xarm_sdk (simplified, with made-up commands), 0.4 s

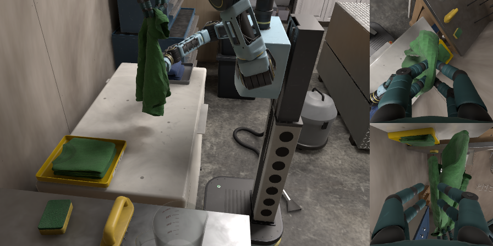R 474 26 193, 25 97 0, -97 25 -1, 23, tips 18 -21 130, 19 19 130, -19 19 130, -19 -19 130. L 432 151 480, 10 46 -88, 65 65 40, 0, tips 19 9 132, 19 -7 132, -19 -11 131, -19 3 131. Base. Camera 193 1132 764, 10 -80 -59, -99 -13 1
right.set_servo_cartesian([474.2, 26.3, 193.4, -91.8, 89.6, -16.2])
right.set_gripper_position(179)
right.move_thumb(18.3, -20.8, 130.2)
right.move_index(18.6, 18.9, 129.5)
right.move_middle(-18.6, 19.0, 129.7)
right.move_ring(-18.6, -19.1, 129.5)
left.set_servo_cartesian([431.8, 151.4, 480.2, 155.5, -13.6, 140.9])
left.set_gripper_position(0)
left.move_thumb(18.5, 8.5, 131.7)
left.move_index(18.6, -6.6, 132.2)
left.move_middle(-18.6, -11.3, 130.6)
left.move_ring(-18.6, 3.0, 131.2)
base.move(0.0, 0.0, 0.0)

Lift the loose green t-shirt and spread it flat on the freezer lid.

right.set_servo_cartesian([473.8, 55.0, 196.4, -9.6, 89.7, 57.2])
right.set_gripper_position(241)
right.move_thumb(18.3, -23.8, 131.3)
right.move_index(18.6, 24.0, 131.2)
right.move_middle(-18.6, 23.8, 131.4)
right.move_ring(-18.6, -23.8, 131.3)
left.set_servo_cartesian([432.1, 151.4, 480.2, 155.5, -13.6, 141.0])
left.move_thumb(18.9, -21.5, 112.1)
left.move_index(18.6, 35.1, 97.5)
left.move_middle(-18.6, 28.1, 101.9)
left.move_ring(-18.6, -35.9, 97.3)
